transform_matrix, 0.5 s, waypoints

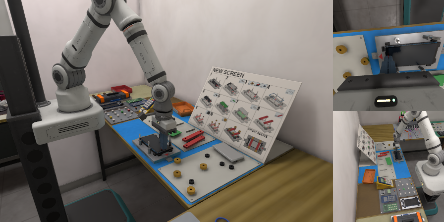R 295 -425 862, -4 0 -100, 0 100 0, 0. Base. Camera -90 -1068 1305, 49 79 -37, 84 -54 -3
matrix: -0.999 -0.003 -0.035 0.295 -0.003 1.000 -0.001 -0.425 0.035 -0.001 -0.999 0.862; gripper: 0.000
base: 0.000 0.000 0.000

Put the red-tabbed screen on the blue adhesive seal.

matrix: -1.000 -0.003 0.001 0.295 -0.003 1.000 -0.006 -0.425 -0.001 -0.006 -1.000 0.860
